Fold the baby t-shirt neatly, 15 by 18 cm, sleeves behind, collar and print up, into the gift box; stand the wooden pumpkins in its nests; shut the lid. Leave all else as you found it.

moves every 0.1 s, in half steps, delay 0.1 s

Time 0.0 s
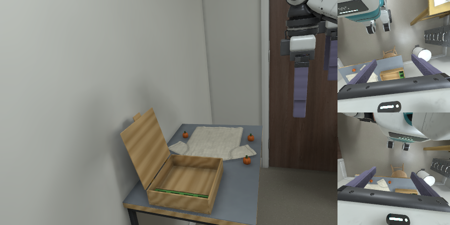C520 R624557447500600500457500410128e680525483 L576561398500600500457500410128e613529343

hold
B501500498
B502500492
B505500483
B507500474
L499500503 B510500466
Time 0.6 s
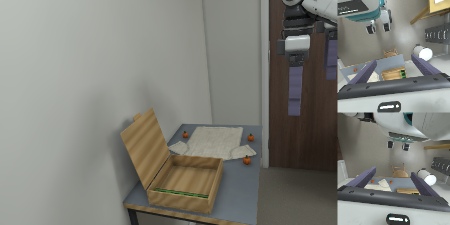C520 R625557450500600500453500412128e681525484 L575561403500600500454500411128e610529346

B512499459
R501500502 B514499452
B516499446
L501500502 B518499440
B519499434
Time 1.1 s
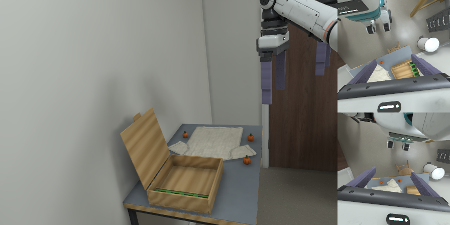C520 R628557464500600500438500421128e689525487 L570561427500600500438500421128e596529363

B520499429
B521499426
B522498423
B523498421
B523498420
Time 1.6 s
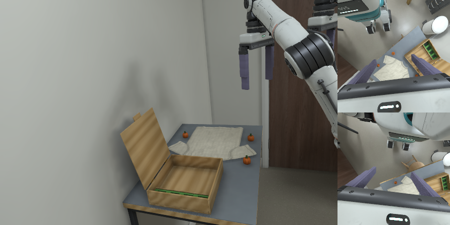C520 R638557485500600500419500442128e702525490 L572561466500600500419500442128e579529396

B523498420
B523498420
B522499421
B522499424
B521499428
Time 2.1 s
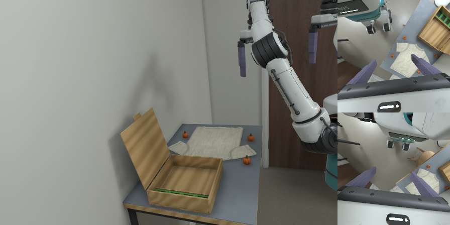C520 R655557503500600500405500470128e718525488 L586561505500600500405500470128e571529437

B520498431
B518499436
B517499442
B515499448
B513499454
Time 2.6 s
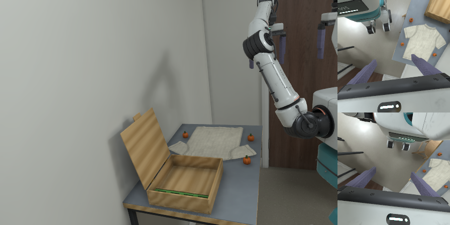C520 R672557513500600500400500494128e730525483 L606561532500600500400500494128e575529471

B511500462
B509500470
L497500499 B506500478
B504500486
R497500499
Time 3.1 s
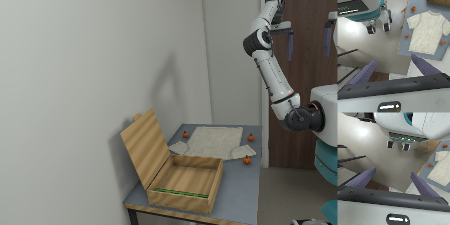C520 R681557516500600500400500506128e735525479 L618561543500600500400500506128e580529488

L497500499 B501500503
B503500513
B507500524
B510500534
B513500543
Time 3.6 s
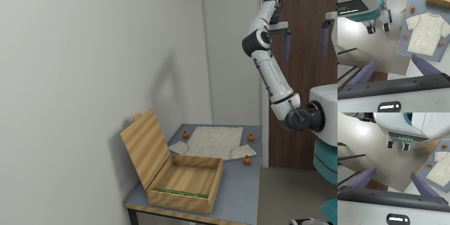C520 R678557519500600500400500502128e734525483 L613561543500600500400500502128e579529487

L497500499 B515501551
B517501558
R498500501 B519501565
B520501570
B521502574
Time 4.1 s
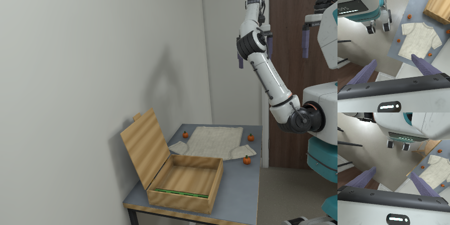C520 R660557530500600500402500480128e724525505 L592561539500600500402500480128e571529478

B522502576
B523502578
B523501578
B522501576
B521502573
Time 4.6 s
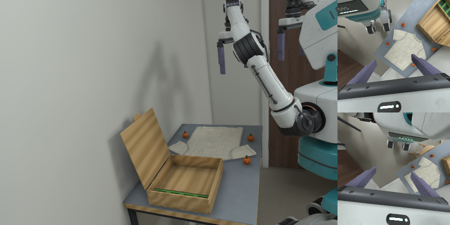C520 R633557538500600500412500452128e702525533 L566561526500600500412500452128e564529462

B520502569
B518501564
B516501557
B514501549
L500500500 B512500541
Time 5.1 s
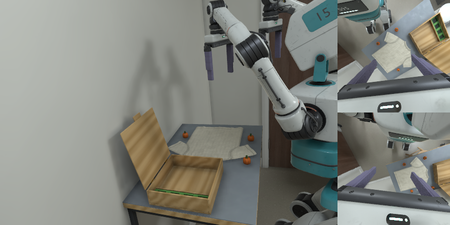C520 R610557538500600500427500432128e677525550 L547561510500600500427500432128e562529446

B509500532
B506500522
B503500512
R503500501 L501500502
R503500501 B501500501
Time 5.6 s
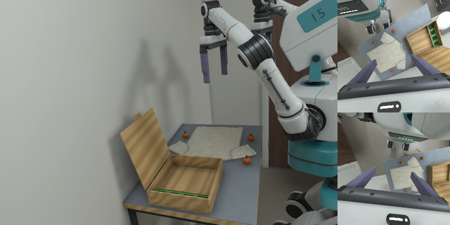C520 R602557536500600500434500425128e665525556 L542561503500600500434500425128e562529440

B501500502
B501500504
B502500506
B502500508
B503500509
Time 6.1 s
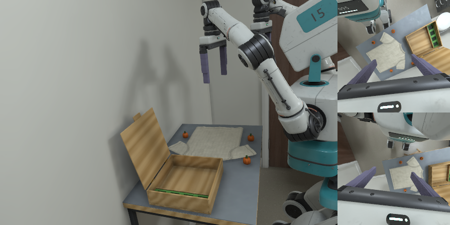C520 R601557536500600500435500424128e664525556 L541561502500600500435500424128e562529439

B503500510
B503500511
B503500512
B504500513
B504500514
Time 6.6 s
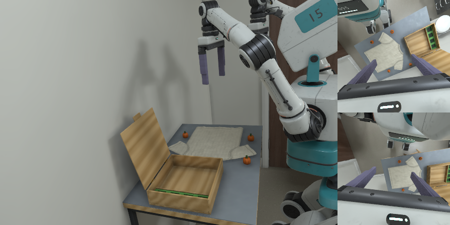C520 R597557535500600500438500422128e659525558 L539561498500600500438500422128e562529437

B505500515
B505500516
B505500516
B504500516
B505500517
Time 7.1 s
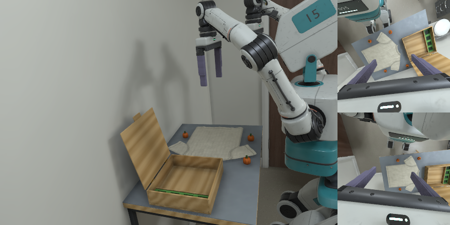C520 R591557534500600500443500418128e653525560 L536561493500600500443500418128e563529433

B505500517
B505500517
B505500517
B505500517
B505500517
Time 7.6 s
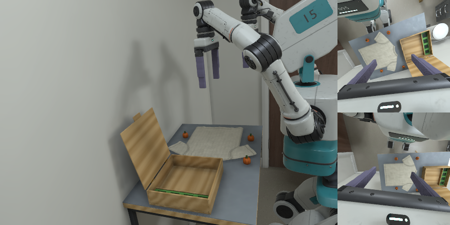C520 R586557531500600500448500414128e645525562 L533561488500600500448500414128e564529430

B504500516
B504500516
B504500515
B504500514
B504501513
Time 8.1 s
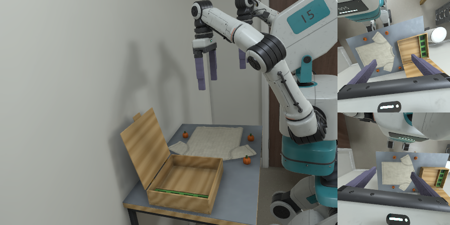C520 R581557529500600500454500411128e638525563 L530561482500600500454500411128e565529426

B504501512
B503500511
B503499510
B503500508
B502500507
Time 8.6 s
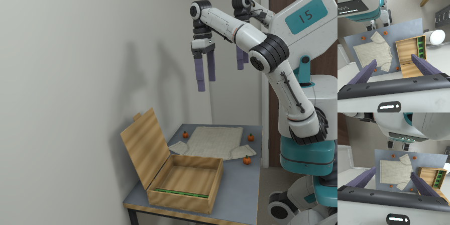C520 R577557527500600500458500409128e632525564 L529561478500600500458500409128e566529423

B501500506
B501500504
B501500502
hold
hold
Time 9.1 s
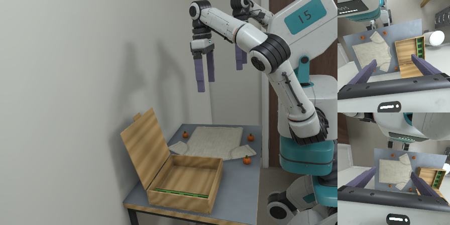C520 R576557527500600500459500409128e630525564 L528561477500600500459500409128e566529422

hold
hold
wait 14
R500506506500508500500 L502504499500492500500
R498512511500516500496 L502508499500484500496e493506492
R499514513500518500500 L504508500500482500500e485510488
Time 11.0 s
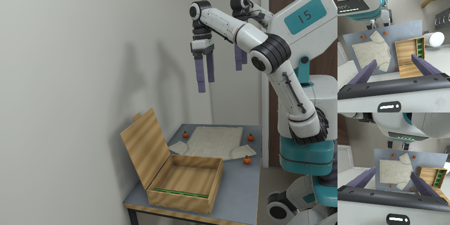C520 R576558527500600500455500411128e630525565 L529561476500600500463500407128e566529422

R499514513500518500494 L504510499500480500494e486510490
R499516515500520500500 L504510499500480500500e495504491
R499516515500520500500 L504512500500480500500
R499518515500522500500 L504512500500478500500e497502491
R499518515500522500496 L504512500500478500495e490508491
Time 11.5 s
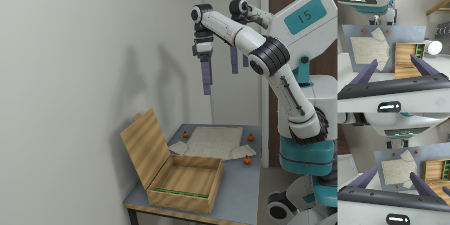C520 R575562531500600500439500421122e633526567 L530564476500600500482500402122e565531419

R499520515501522502500 L506514500500476500500
R500520517501524502497 L507514502500476500500
R501520519500526500500 L509514501500474500500e498504490
R501524519499528498496e503508525 L509518501500474500494e491508486
R501524519500528500500e502510529 L506520500502472499500
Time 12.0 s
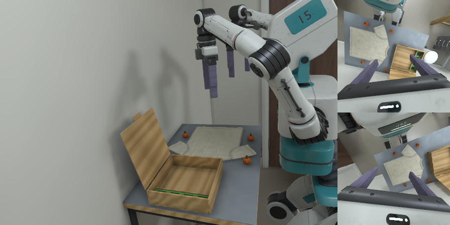C520 R575568536500600500422500437111e636526571 L532568477499600500506500400111e564532417

R500524523500528500497e503512526 L509518501502472499497
R502526523500528500500e502514529 L511518502500470500500e499504492
R502528523500528500497e501516532 L511520502499470498497e492508490
R500528523500530500500 L510522503499470498500e494506489
R501528525500532500496 L511522502500468500496e496506489
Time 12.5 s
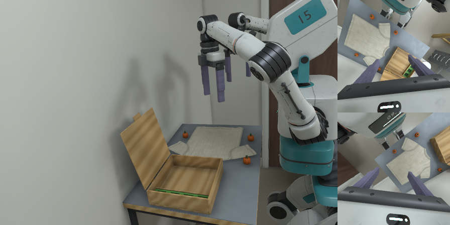C520 R576576542500600500408500461105e637530579 L534574477500600500533500406105e563533413

R503528525500532500500e508512522 L513524501500466500500e491510486
R502528523500530500497e502518529 L511524502500468500497e489512487
R500530523500530500500e505514524 L511524502500468500500e496506489
R502530523500532500496e506514523 L513524501500466500496e497506491
R503530520500532500500e503518526 L514524503500466500500e492510490
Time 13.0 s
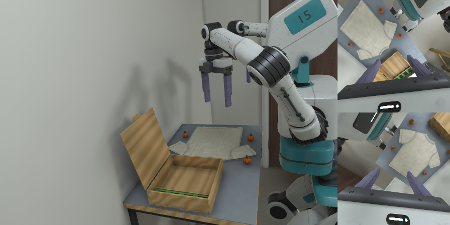C520 R576584549500600500400500491094e639533585 L538581478500600500561500421094e561536410

R501530521500532500496e500520528 L512526504500466500496e490512491
R501530519500532500500 L512528504502466499500e495508491
R502530516500532500497 L514526503502466499497e497506493
R501530515500532500500e504512516 L516526503500468500500e498504494
R501530515500532500496e498518522 L514526503500468500496e494506496
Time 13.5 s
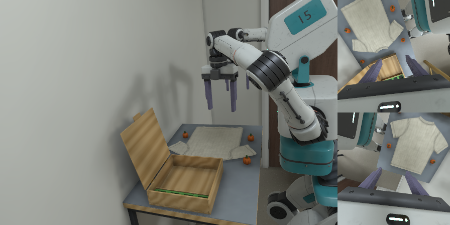C520 R577592554500600500403500523087e641537591 L542588479500600500584500445087e560538408

R500530513500530500500e501514519 L515526505500468500500e490510495
R501528508500530500497e501512515 L515528505499468498497e488512496
R502528506500530500500e500510513 L515528505500468500500e492506496
R500530504500528500496e498510511 L515526505500468500497e494506496
R499528503500530500500e497510510 L517526504502470499500
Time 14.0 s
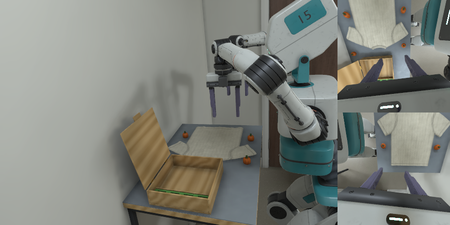C520 R577601557500600500413500550076e641541596 L546596480500600500596500474077e557540407

R500528500500530500497e497510510 L515528507502470499496e496506500
R500528500500530500500e498508507 L518530508500468500500e488508502
R500530500500532500496e497510510 L521532509499466498496e485508506
R502530499500532500500 L522532513500466500500e494502507
R502530499500532500496 L524534512500466500497
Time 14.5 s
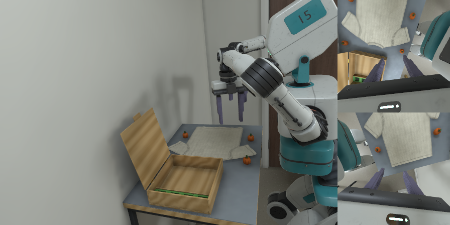C520 R577609557500600500432500574069e639543598 L551604482500600500600500505069e555541407

R500530500500534500500e496508508 L525534514500466500500e498496511
R500530500500534500496e492514514 L525534514500464500496e490500514
R502532499500532500500 L525536516500464500500
R501532497500532500496 L528536517502466499496
R501530497500534500500 L528536517502466499500
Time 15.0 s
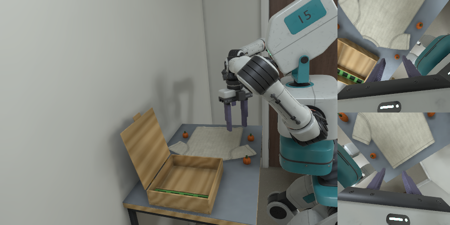C520 R577617557500600500459500591057e638545600 L558614486500600500593500538058e554540411

R502530499500532500497 L525536516500466500497
R502530499500532500500e496508508 L525534516500466500500
R501530497499532503496e494516513 L525534516502468499497
R499530498499530503500e495512508 L525536516502470499500e502492527
R500528500500528500497 L523534517500470500497
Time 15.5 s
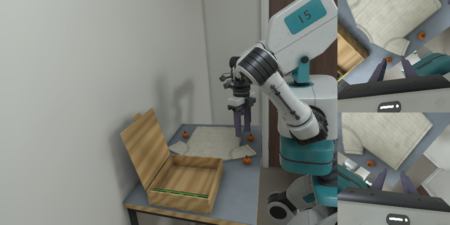C520 R578626556500600500489500599050e637547601 L565624491500600500576500565052e557536418

R502528499500526500500 L521532516500472500500
R502526499500524500500 L520532514500474500500
R502524499500524500500 L519530512500476500500
R502526499500522500496e493508503 L518528513502478499496
R500524500500518500500 L513526512502480499500
